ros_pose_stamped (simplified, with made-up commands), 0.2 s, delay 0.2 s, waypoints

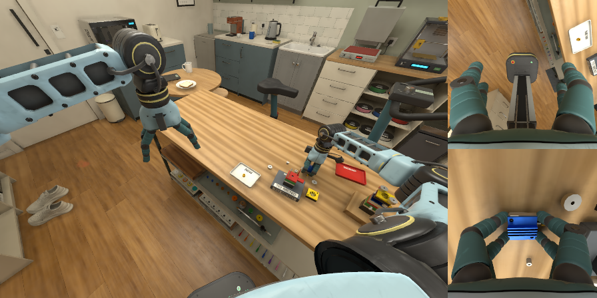R 404 -570 15, -1 0 -100, -58 81 0, 38, tips 18 -27 131, 19 28 131, -19 27 131, -19 -27 131. L 457 -2 312, 0 0 -100, 0 -100 0, 112, tips 19 66 131, 19 -66 131, -19 -66 131, -19 66 131. Base. Camera 129 -31 605, 65 -25 -71, -35 -94 0
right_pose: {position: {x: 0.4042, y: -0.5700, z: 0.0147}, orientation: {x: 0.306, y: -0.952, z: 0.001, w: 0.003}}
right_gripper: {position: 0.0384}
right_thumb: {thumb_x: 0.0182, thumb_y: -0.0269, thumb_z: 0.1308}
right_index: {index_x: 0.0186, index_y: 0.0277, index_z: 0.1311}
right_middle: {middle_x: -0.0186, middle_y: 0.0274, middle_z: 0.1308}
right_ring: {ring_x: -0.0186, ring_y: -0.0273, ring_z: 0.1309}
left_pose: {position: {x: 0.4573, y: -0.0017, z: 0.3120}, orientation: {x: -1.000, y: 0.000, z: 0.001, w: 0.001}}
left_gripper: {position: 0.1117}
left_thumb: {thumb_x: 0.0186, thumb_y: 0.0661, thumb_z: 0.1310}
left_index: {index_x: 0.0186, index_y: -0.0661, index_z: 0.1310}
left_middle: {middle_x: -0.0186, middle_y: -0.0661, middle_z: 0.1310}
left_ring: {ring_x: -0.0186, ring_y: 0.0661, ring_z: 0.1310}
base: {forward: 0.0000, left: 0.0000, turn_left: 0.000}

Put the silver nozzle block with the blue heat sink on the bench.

right_pose: {position: {x: 0.4043, y: -0.5704, z: 0.0154}, orientation: {x: 0.306, y: -0.952, z: 0.002, w: -0.003}}
right_gripper: {position: 0.0524}
right_thumb: {thumb_x: 0.0182, thumb_y: -0.0344, thumb_z: 0.1309}
right_index: {index_x: 0.0186, index_y: 0.0338, index_z: 0.1311}
right_middle: {middle_x: -0.0186, middle_y: 0.0345, middle_z: 0.1308}
right_ring: {ring_x: -0.0186, ring_y: -0.0348, ring_z: 0.1310}
left_pose: {position: {x: 0.4574, y: -0.0018, z: 0.3120}, orientation: {x: -1.000, y: 0.000, z: 0.000, w: 0.000}}
base: {forward: 0.0001, left: 0.0000, turn_left: 0.000}
